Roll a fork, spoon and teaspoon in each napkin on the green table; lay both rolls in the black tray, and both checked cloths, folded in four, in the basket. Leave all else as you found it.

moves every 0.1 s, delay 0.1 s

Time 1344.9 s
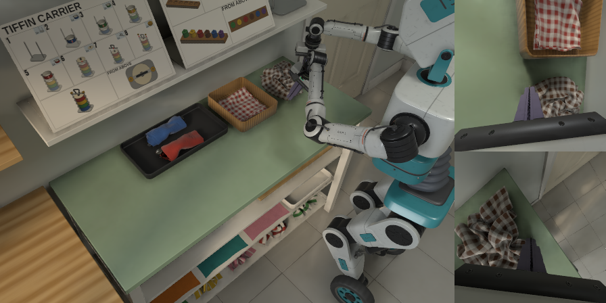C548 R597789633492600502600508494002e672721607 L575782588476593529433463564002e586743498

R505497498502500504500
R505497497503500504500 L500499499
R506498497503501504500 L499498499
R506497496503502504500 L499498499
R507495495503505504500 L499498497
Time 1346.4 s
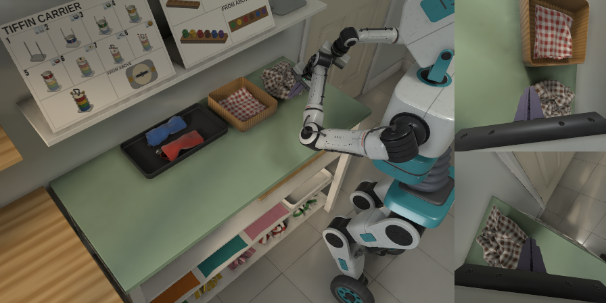C548 R610776620472591530581540456002e702722614 L574774581471589534434456561002e582746491

R508479488504508506500 L502481488504499503500
R507476489504505506500 L502477487505499504500
R507473490504504507500e508489502 L502475486506499504500
R506472490505503507500e507491502 L503474486506499504500
R506472490505503506500e502494501 L502473486506499505500
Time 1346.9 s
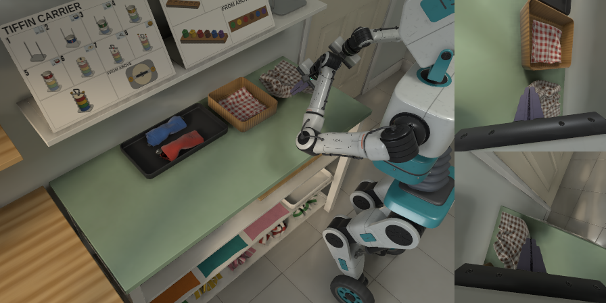C548 R614763614464584541569553451002e706719615 L575762573465584542436446555002e578747487

R505471492505503506500e500492501 L502471486506499505500
R503468494506502506500 L501469487506499504500
R502467494506500505500 L501467488506498504500
R502466495506500505500 L501467488506498504500
R502465496506500505500 L501466488506499505500e482478496
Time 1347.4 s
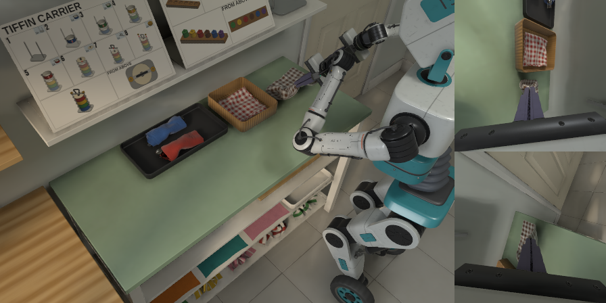C548 R616746610457575550561565456002e707715615 L576745566457575550440435546002e575745485

R501465496506500505500 L500466488506499505500e473465491
R501466496506500505500 L500467489506499504500e476464491
R501468497505500505500 L501468490506500503500e482467492
R500469498505500504500 L500470492505500504500e486469494
R500471498504500504500 L499471494504500504500e489471496
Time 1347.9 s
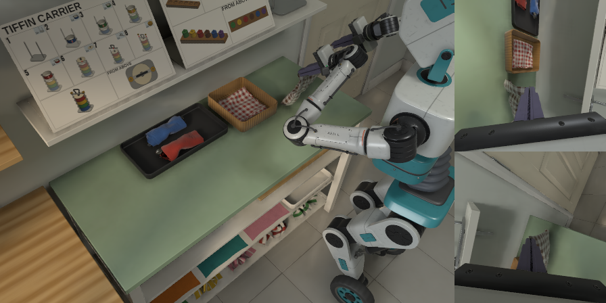C548 R617727608450565558555575463002e704709616 L576727560450565558445425537002e564729481

R500473498504500504500e497484500 L499473495504500503500e492474497
R500476499504500503500e500480499 L500474496504500503500e494477497
R500482499503500502500e501483499 L500480497503500502500e496483498
R500488500e502488499 L500488498502500502500e498488498
R500494500 L500494500e499496500
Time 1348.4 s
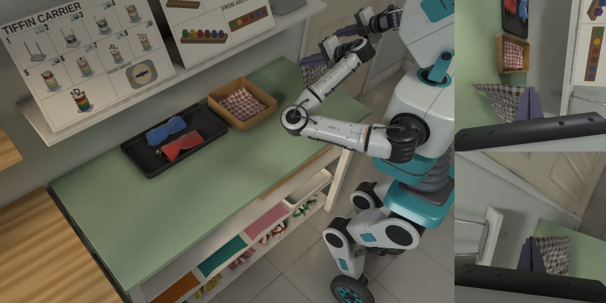C548 R617714607447558562551580468002e703700616 L576714557447558562449420532002e560716479

R500498500500500501500 L500498500e500499500
hold
hold
hold
hold
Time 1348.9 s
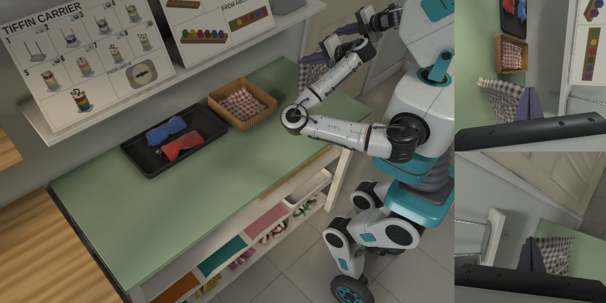C548 R617713607446557562550581468002e704699616 L576713557447557562450419532002e560714479

hold
hold
hold
hold
hold
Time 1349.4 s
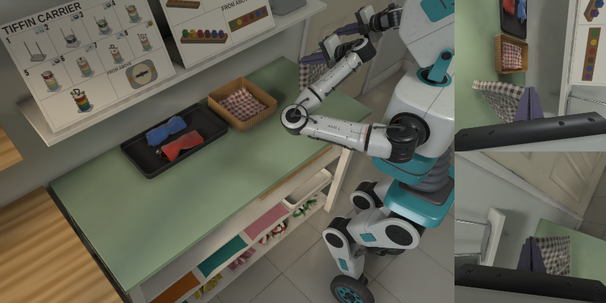C548 R617713607446557562550581468002e704699616 L576713557447557562450419532002e560715479

hold
hold
hold
hold
hold
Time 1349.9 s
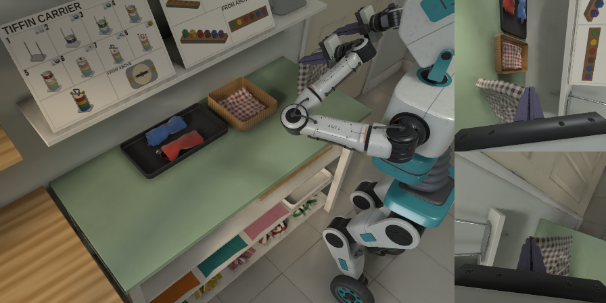C548 R617713607446557562550581468002e704699616 L576713557447557562450419532002e560715479

hold
hold
hold
hold
hold
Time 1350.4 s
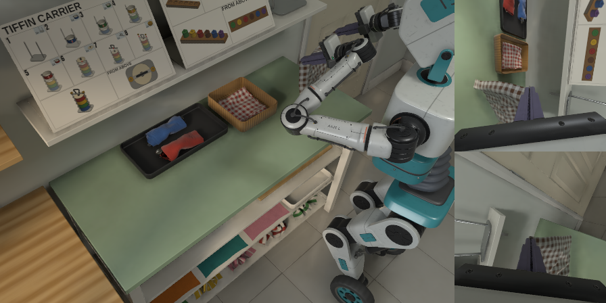C548 R617713607446557562550581468002e704699616 L576713557447557562450419532002e560715479

hold
hold
hold
hold
hold
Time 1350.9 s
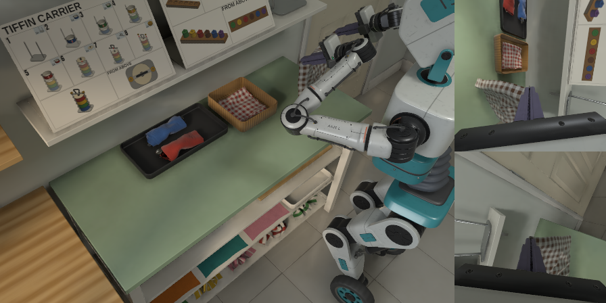C548 R617713607446557562550581468002e704699616 L576713557447557562450419532002e560715479

hold
hold
hold
hold
hold
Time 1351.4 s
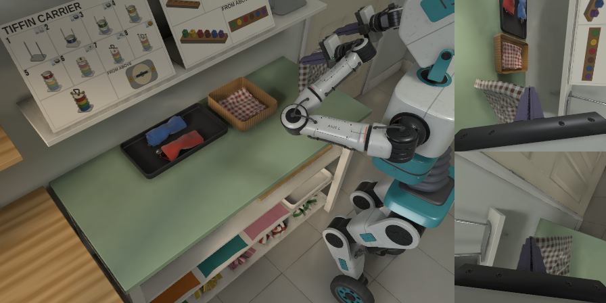C548 R617713607446557562550581468002e704699616 L576713557447557562450419532002e560715479

hold
hold
hold
hold
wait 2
B494500495
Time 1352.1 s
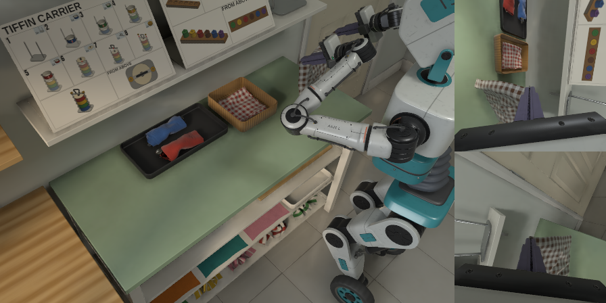C548 R617713607446557562550581468002e704699616 L576713557447557562450419532002e560715479

B481500486
B466501475
R504498498 L503498499 B454501465
B446502459
R501500500 L501499500 B443502456
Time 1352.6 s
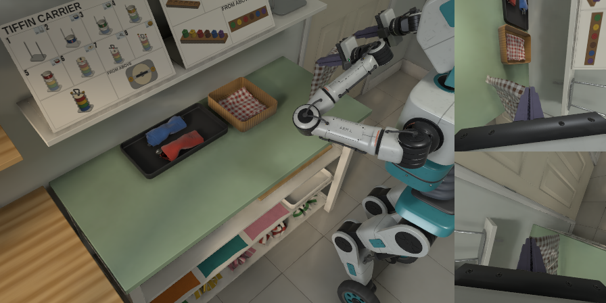C548 R640713601452557566547581464002e723699605 L595713555452557566453419536002e570715479

B444502457
B449502462
B459502469
B473501479
B488500490
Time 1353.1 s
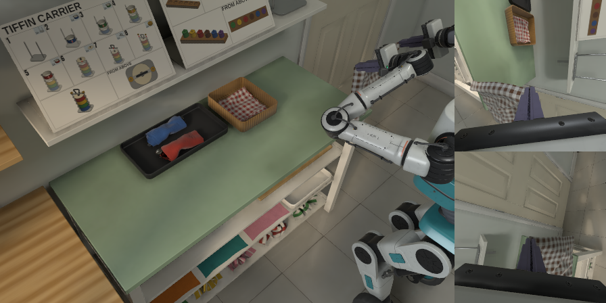C548 R677713586461557573541581458002e762699576 L626713547462557573459419542002e591714475

R498501502
L498501501
R499500500
hold
hold
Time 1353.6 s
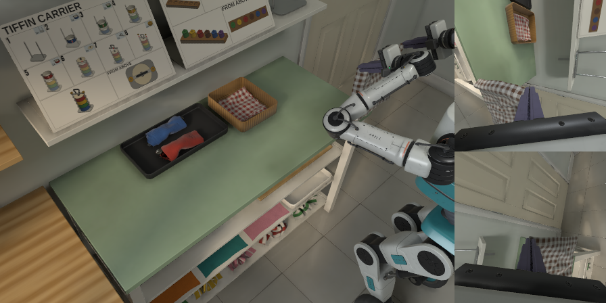C548 R679713586463557573541581457002e765699573 L627713547463557573459419543002e593714475

hold
hold
hold
hold
hold
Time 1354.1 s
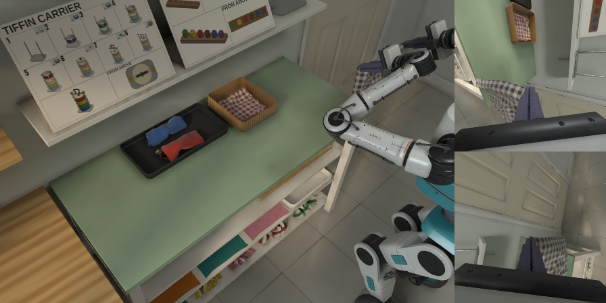C548 R679713586462557573541581457002e765699573 L627713547463557573459419543002e593714475

hold
R499501497499500500500 L499501496499500500500e497496497
R496501492498499500500 L497501491498499500500e494489494
R493502486497498501500e495494500 L495502485497498501500e491481488
R491503481496497501500e494489500 L493503479496497501500e487475485
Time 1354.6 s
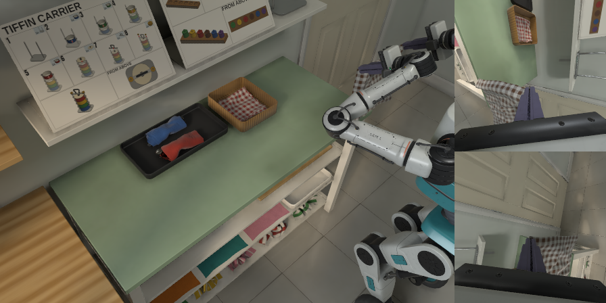C548 R678714583462559571541580456002e764699573 L626713544462559572459420544002e592712473

R489504476495496501500e492488500 L491504473495496501500e487470482
R487505472494495502500e491486499 L490505470494496501500e488472479
R487505471494495502500e489488500 L490505469494496501500e490474478
R488505473494496501500 L490505470494496501500e493475480
R488505476494497501500 L490505472494496501500e494479481
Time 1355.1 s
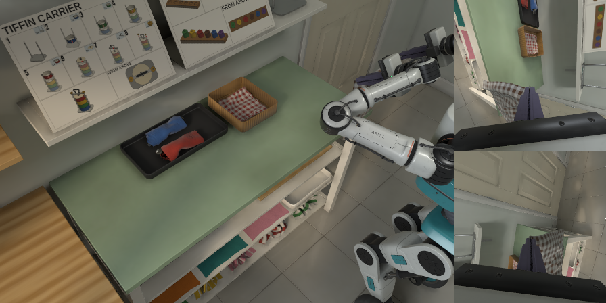C548 R671716569455564562543577452002e759692573 L621716529456564563458423548002e585698463

R488506480494497500500e487493500 L490506475494497501500e494485481
R488507484495498499500e490488498 L490507480495498500500e494488481
R489508488496499498500e488491499 L490507485495498498500e494490479
R490509491497499498500 L490508489496499498500e494491478
R490509493497500498500 L490509492497500498500e494493477
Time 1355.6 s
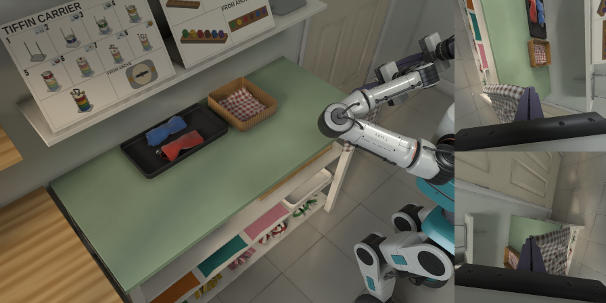C548 R665720560454570554546571447002e751688573 L616719518453570554455428553002e581690452

R491509494497500497500 L490509493497500497500e494494476
R492510494496500497500 L490509493496500497500e496495479
R493511495496500497500 L492510495496500497500e497497483
R494511497496500497500 L493511496496500497500e497500486
R495511499496500497500 L494512497496500496500e497502488
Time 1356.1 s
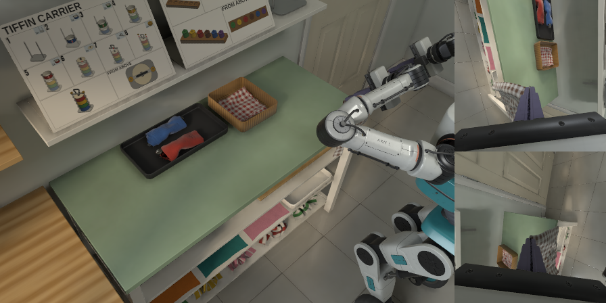C548 R660726557458576549550565442002e744689573 L611725514457575550451434557002e578687440

R496512500497500497500 L495512499497501496500e499503491
R496511501497500497500 L496511501497500497500e498502494
R495509503497500498500 L495510501497500497500
R495507505498500498500 L495508503497500498500
R494506506498500499500 L494507505498500498500
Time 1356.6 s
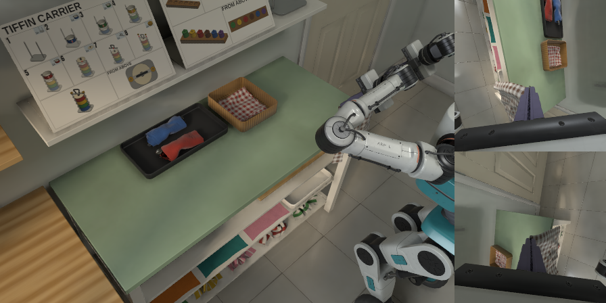C548 R658731558462581545553559439002e741691573 L608731514462581545447441561002e577688436

R494505506 L494506507498500499500
R494504507499500499500 L494504507
R493503509 L493503508499500499500
R492503509 L492503509
R491503510499500500500 L491503511
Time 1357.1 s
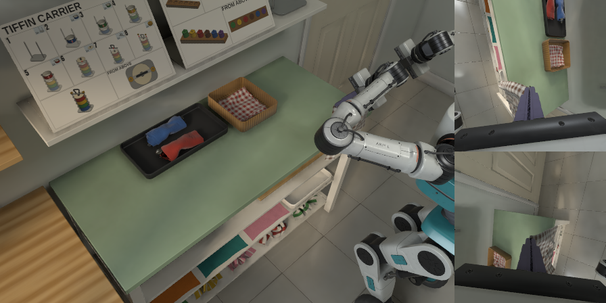C548 R654734562463583543554557437002e740693574 L604734518463583542446444563002e577690437

R490503512 L490503512
R489503512500500500500 L489503512
R489502512 L489503513
R491501511 L490503512
R492502510 L491502510
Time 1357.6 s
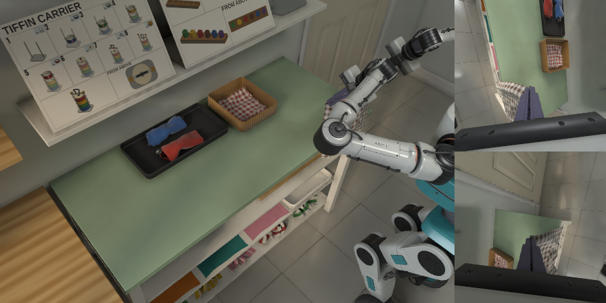C548 R649735568464583542554556437002e738695574 L598735525463583542446444563002e577692438

R494501507 L494501507
R496501504 L496500504
L498500502
hold
hold
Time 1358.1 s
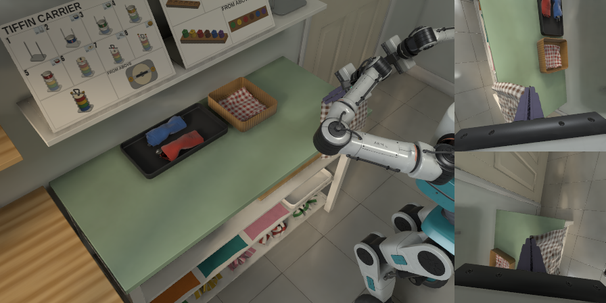C548 R646736571463583542554556437002e737696574 L596736528463583542446444563002e577693439

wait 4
R498501502 L499501502
R496502504 L497502504
R494504508 L493505507
R491506511 L490506510
R489507513501500501500 L489507512
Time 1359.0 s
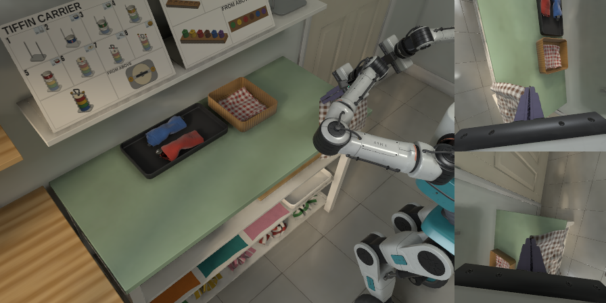C548 R644737573463583542554556437002e737696574 L594737530463583542446444563002e577694440

R489507514 L488507513501500501500
R489507513 L488507513
R489508513 L489508513
R489509513501500501500 L489509513
R490509513 L489510512
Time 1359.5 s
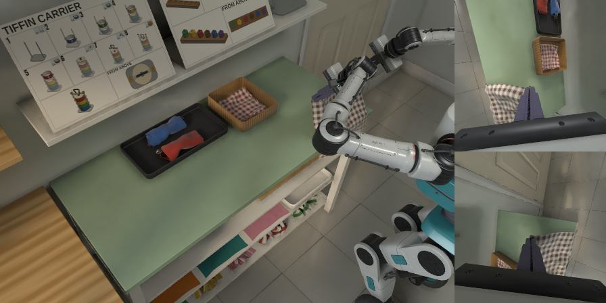C548 R638742581463582543554557438002e734699573 L587742537463582543446443562002e577696443

R490510512 L489510512501500501500e500502502
R490511512 L489511512
R489511512 L489510512
R490511513501500501500e495503499 L489511511501500500500
R490511512 L490511511
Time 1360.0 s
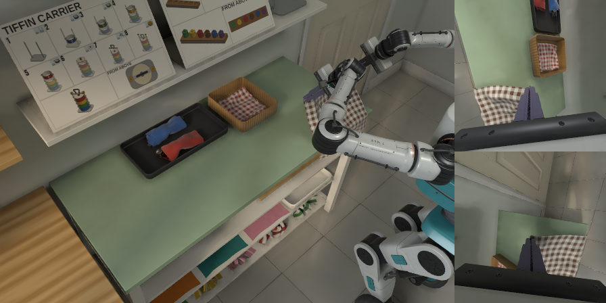C548 R632747588462582544553558438002e731702573 L581747544462582544447442562002e577699445

R490510511 L491511511
R491511511 L491510511501500501500
R492510510501500501500 L491511510
R492510509 L492511509
R492510509 L493509509501501501500
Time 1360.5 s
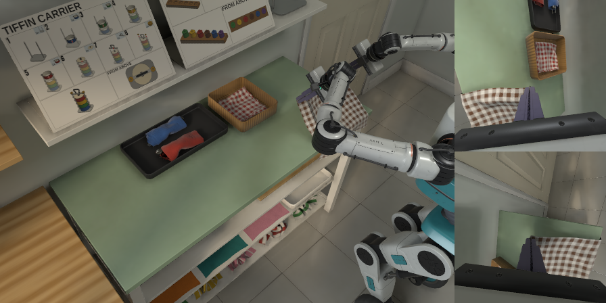C548 R627753594461580545553559439002e728705572 L576754550461581545447441561002e578702448

R493510508501500501500 L492509508
R493509508 L492510508
R493510509 L493510508501500501500
R492510509501500501500 L493510509
R493509508 L493509508
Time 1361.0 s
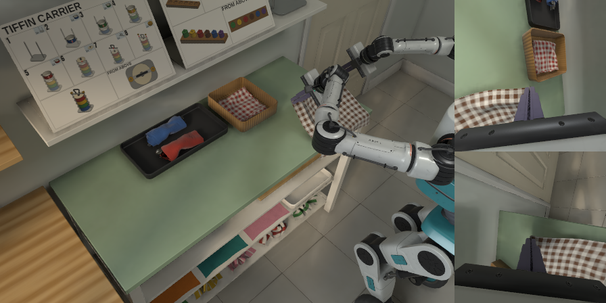C548 R623759599461580546552560440002e725708571 L572759554460579546448439560002e579705451

R494508507 L494508507
R496506505 L496506505501500501500
R497504503 L497504503
hold
hold
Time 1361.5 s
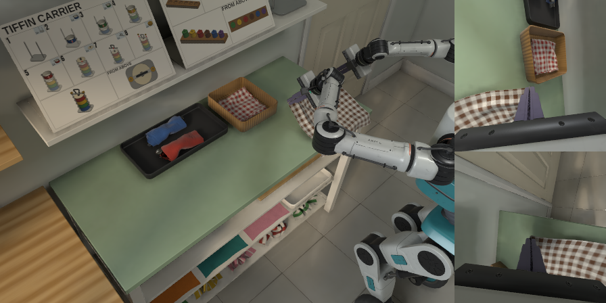C548 R621762601460579546552561440002e723710571 L569762557460579547449438560002e580707453

L500500500
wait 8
R500500501 L499500501
R499500502 L498500503
R499500504 L498500504
R499500505 L497500505
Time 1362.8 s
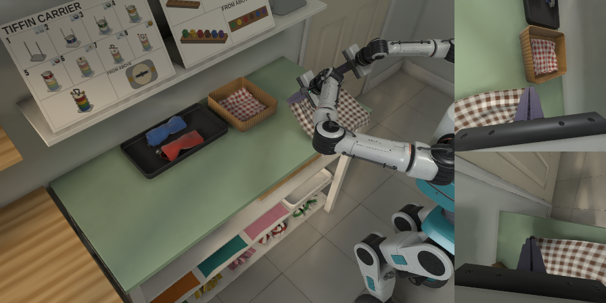C548 R621762602460579546551561440002e723710571 L569762558460579547449438560002e580707453

R499500505 L496500506
R499500505 L495500506
R499500506 L495500506
R499500506 L495500505
R499501506 L496500505
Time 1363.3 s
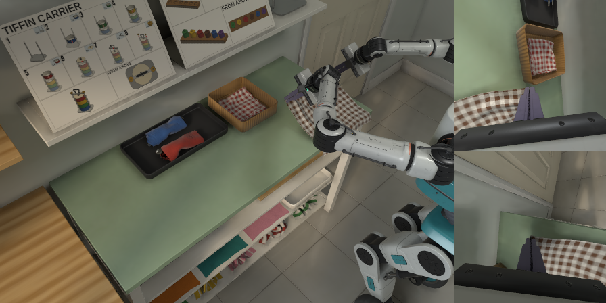C548 R620762605460579546552561440002e722710570 L567762561460579547449438560002e581708456

R499501506 L495500505
R499500506 L495501506
R499500505 L495501505
R499500504 L496500504
R499500503
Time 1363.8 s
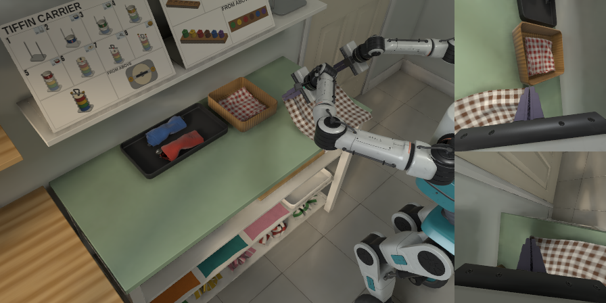C548 R619763608460579546552561440002e721711570 L565763564460579547449438560002e582708458

L499500501
hold
L499500500
hold
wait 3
R503497498 L501497497
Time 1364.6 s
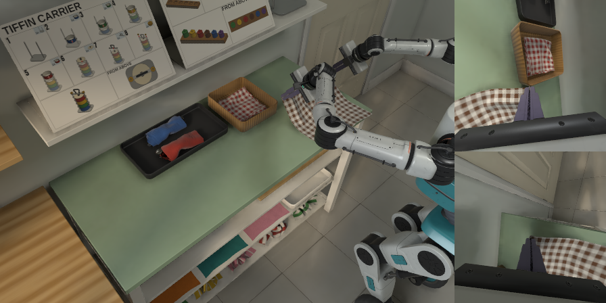C548 R619763608460579546552561440002e721711570 L564763565460579547449438560002e582708459

R505494496 L504493494e497492495
R507489492e507492503 L507488490
R509486488e510488504 L509484487
R511483486e511489504 L511481485
R513482485 L512480484
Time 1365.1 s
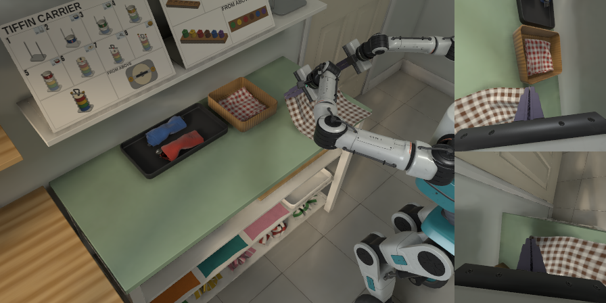C548 R621758605459579547551562440002e724708571 L567758561460578547449438560002e581705456

R513480484 L513478483
R514481483501500500500 L514479482
R515480483 L515480482500500500500
R515480482501500501500 L515479482501500501500
R516480481501500501500 L516479481501499501500
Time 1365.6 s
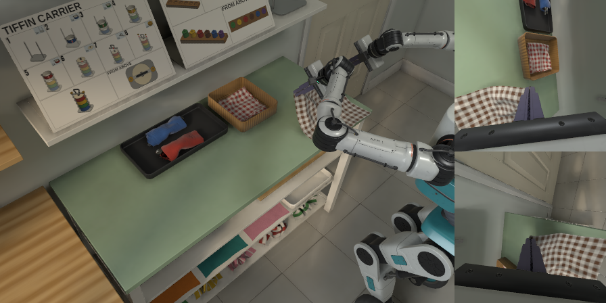C548 R629748596459578547551563441002e731703573 L574747552460578548449438560002e579700449

R517480482501501501500 L517479480501499501500
R517480482501501501500 L517479480501500501500
R516481481502500501500 L517480480501500501500
R516481481 L516480480501500501500e499489490
R517482482502500501500 L516480481501500502500e500487492
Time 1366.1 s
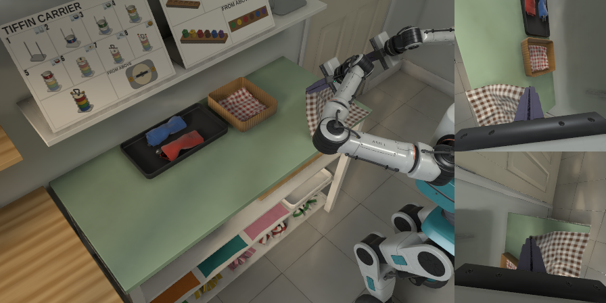C548 R637737585457575550549566443002e737699574 L584735542458576550450435557002e577696443

R516482482 L516481481501500502500
R516484483502501501500 L516483481502500502500
R515485483502501501500 L516484481
R515486483502500501500 L516484481502500501500
R516486483502500502500 L516485482502500502500
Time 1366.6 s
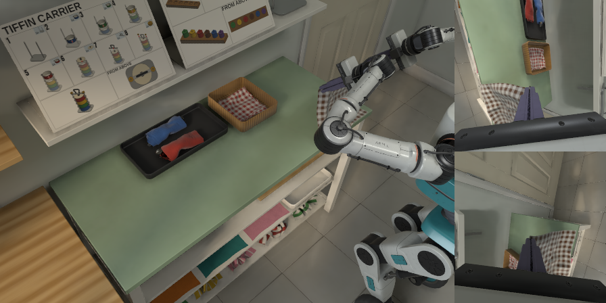C548 R646727575455572552547569445002e742694574 L593725531455573552453431555002e577690438

R515485483502500502500 L515485482502500502500
R515487484502500501500 L515486482501499502500
R514489485502501501500 L514488483501499502500
R513491486 L513490485501500501500
R511494487501500500500 L512493486501500501500e502491496
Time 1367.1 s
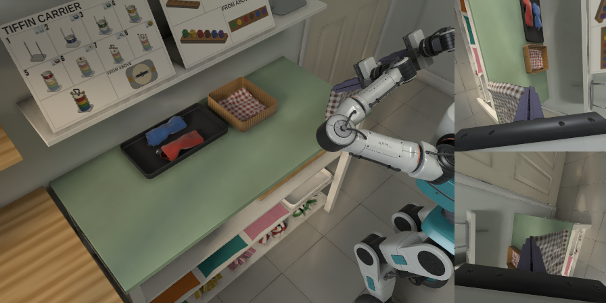C548 R654720566452568555544573448002e745690573 L601717521452569555455427552002e578686436

R510497488501500500500e503493499 L510496487
R510499489 L510498488
R509500491 L510499489500500500500
R508501492 L508501491
R506504494499500499500 L506505493498500499500
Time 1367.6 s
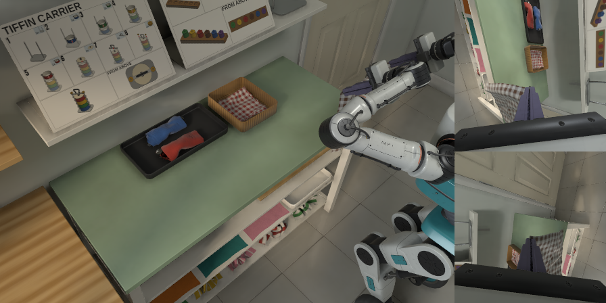C548 R660718559452568556544574449002e746687573 L607715514452568556456426551002e579682434

R504508496497500498500 L503509496497500497500
R502513499496500496500 L501513499496500496500
R500515501495500495500 L499516500495500496500
R499515501495501496500 L498516501495500496500
R499515501496501496500 L498515501495500496500
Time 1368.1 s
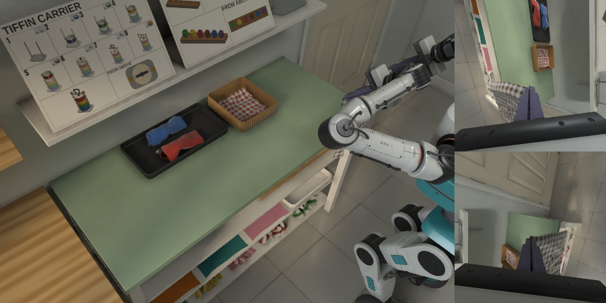C548 R662723558455573552548568445002e746688573 L609720512456573552452432555002e578684435

R498514502496500496500 L498514502495500496500
R498514503496500496500 L497513503495500496500
R498512504496500497500 L497511504496500497500
R497510504497500497500 L496510504497500498500
R495507506498500498500 L494507505498500498500
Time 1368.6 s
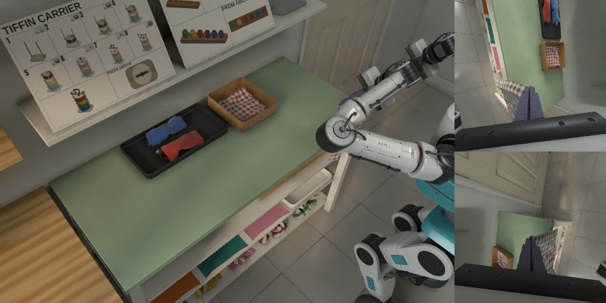C548 R660730559460580546552560439002e745692574 L608728514461580545448440561002e577688436

R494505507498500498500 L493505507
R494504508 L493504508499500499500
R494504508 L492504509499500499500
R493504509500500499500 L491503510
R492504510499500499500 L490503511
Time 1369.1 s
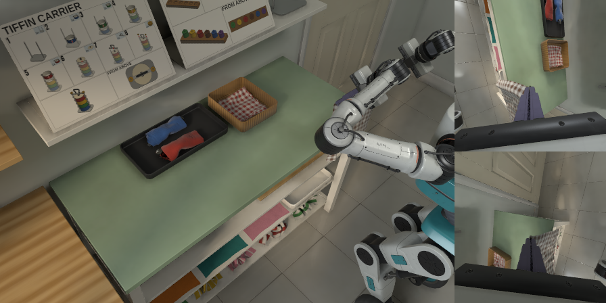C548 R657733562463582543554557438002e744694574 L604731518463583543446444563002e577690437

R490503511 L489503512
R490502512 L488502513
R489502512 L488502513e500500502
R489503513 L488503513500500500500e501499503
R489503513 L487503513
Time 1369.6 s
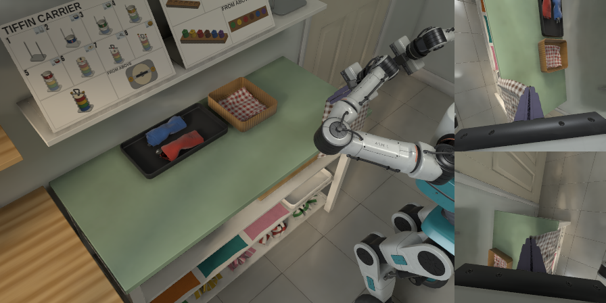C548 R652735568463583542554556437002e742695574 L599732524464583542446444563002e577691438

R489504513 L487504514
R489505514 L488506514
R489506514501500501500 L488507514
R488507513e497502500 L487508514501500501500
R488507514e494500499 L487508514
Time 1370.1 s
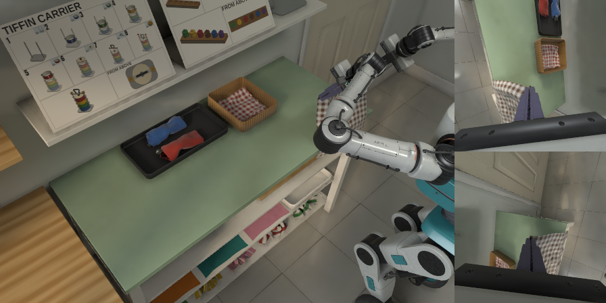C548 R646738576463583542554556437002e739698574 L592735532464583542446444563002e577693441

R489507514 L487508514
R489507513501500501500 L487508513501500501500
R489508513 L489509513
R489510513 L489511513
R490511513 L488512513
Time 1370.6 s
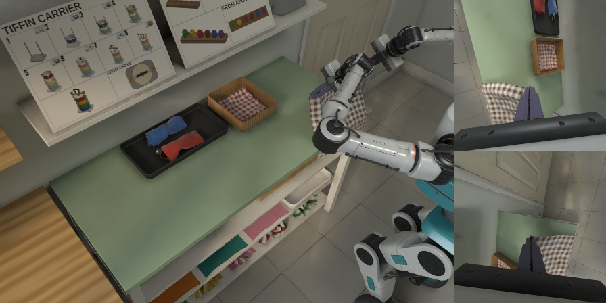C548 R640742583462582543554557438002e736699574 L586740539463582544446443562002e577696444

R490510512 L488511512501500501500
R490510511501501501500 L489511512
R490511512 L490511512
R490511512501500500500 L490512511
R490511512 L490512511
